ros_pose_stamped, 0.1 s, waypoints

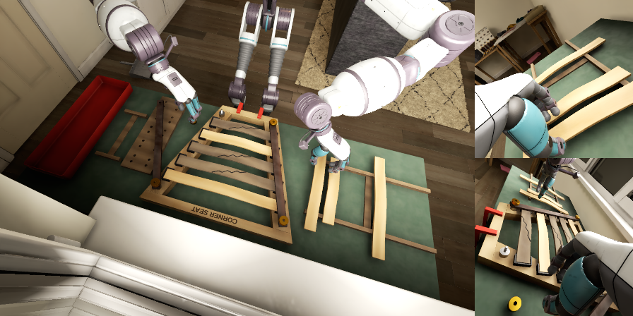R 646 -189 124, 3 -1 -100, 51 86 1, 41, tips 21 27 153, 34 88 155, 9 88 155. L 712 333 63, 0 0 -100, -9 -100 0, 42, tips 21 -27 154, 34 -89 154, 9 -89 154. Base. Camera 1154 88 789, -47 -7 -88, -21 98 3
right_pose: {position: {x: 0.6461, y: -0.1893, z: 0.1243}, orientation: {x: 0.266, y: 0.964, z: 0.001, w: 0.015}}
right_gripper: {position: 0.0405}
right_thumb: {thumb_x: 0.0207, thumb_y: 0.0275, thumb_z: 0.1528}
right_index: {index_x: 0.0339, index_y: 0.0883, index_z: 0.1548}
right_middle: {middle_x: 0.0085, middle_y: 0.0885, middle_z: 0.1546}
left_pose: {position: {x: 0.7124, y: 0.3335, z: 0.0626}, orientation: {x: -0.999, y: 0.045, z: -0.001, w: 0.001}}
left_gripper: {position: 0.0417}
left_thumb: {thumb_x: 0.0214, thumb_y: -0.0269, thumb_z: 0.1535}
left_index: {index_x: 0.0338, index_y: -0.0889, index_z: 0.1543}
left_middle: {middle_x: 0.0091, middle_y: -0.0892, middle_z: 0.1544}
base: {forward: 0.0000, left: 0.0000, turn_left: 0.000}

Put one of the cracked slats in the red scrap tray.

right_pose: {position: {x: 0.6745, y: -0.1319, z: 0.1243}, orientation: {x: 0.408, y: 0.913, z: 0.003, w: 0.012}}
right_gripper: {position: 0.0404}
right_thumb: {thumb_x: 0.0209, thumb_y: 0.0280, thumb_z: 0.1532}
right_index: {index_x: 0.0339, index_y: 0.0878, index_z: 0.1548}
right_middle: {middle_x: 0.0085, middle_y: 0.0886, middle_z: 0.1545}
left_pose: {position: {x: 0.7128, y: 0.3342, z: 0.0629}, orientation: {x: -0.999, y: 0.045, z: -0.001, w: 0.000}}
left_gripper: {position: 0.0423}
left_thumb: {thumb_x: 0.0216, thumb_y: -0.0269, thumb_z: 0.1535}
left_index: {index_x: 0.0338, index_y: -0.0897, index_z: 0.1543}
left_middle: {middle_x: 0.0090, middle_y: -0.0898, middle_z: 0.1544}
base: {forward: -0.0001, left: -0.0001, turn_left: 0.000}
